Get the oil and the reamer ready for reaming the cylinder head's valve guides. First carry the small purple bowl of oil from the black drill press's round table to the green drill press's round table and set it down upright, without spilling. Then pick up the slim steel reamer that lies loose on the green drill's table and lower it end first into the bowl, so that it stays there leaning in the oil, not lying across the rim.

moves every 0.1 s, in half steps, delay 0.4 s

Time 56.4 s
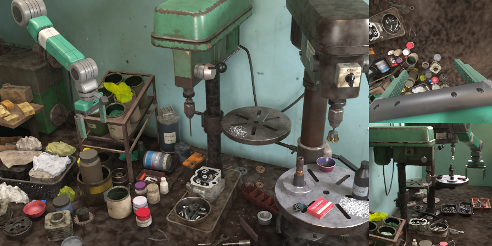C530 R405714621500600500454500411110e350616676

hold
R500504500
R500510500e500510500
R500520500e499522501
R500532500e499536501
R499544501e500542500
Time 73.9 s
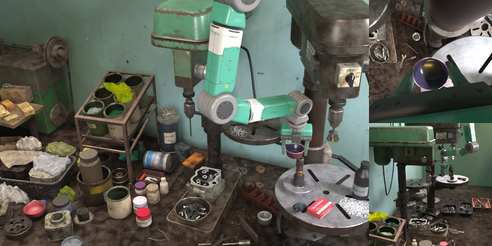C530 R587751627503599513598500479070e513671577

R467498598500514500500
R480500602500514500500
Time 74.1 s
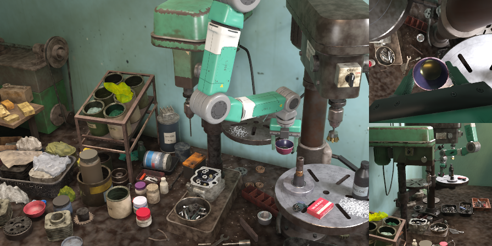C530 R579750634504599513596500473070e509670576

R491500602501514501500
R497500602501512501500
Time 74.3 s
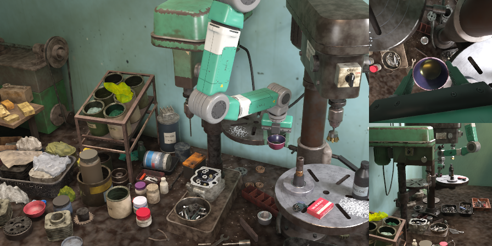C530 R574750642505599513595500468070e510670578

R501502595501510501500
R503506586500508500500
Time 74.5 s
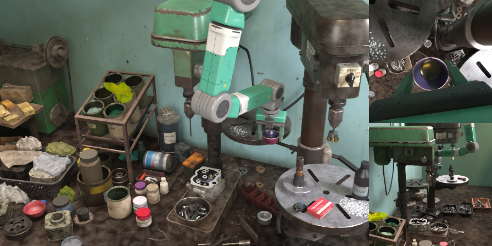C530 R571750653505599512593499463070e514672581

R504510568501506499500
R504514551501506499500
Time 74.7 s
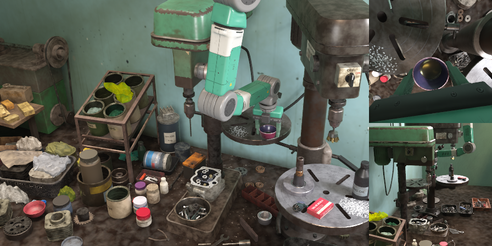C530 R571750663506599512591500459070e520673586

R501518525
R500520511
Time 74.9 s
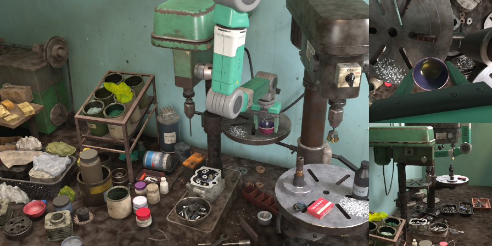C530 R571750672506599512590500456070e526674591

R501518501
R500516500
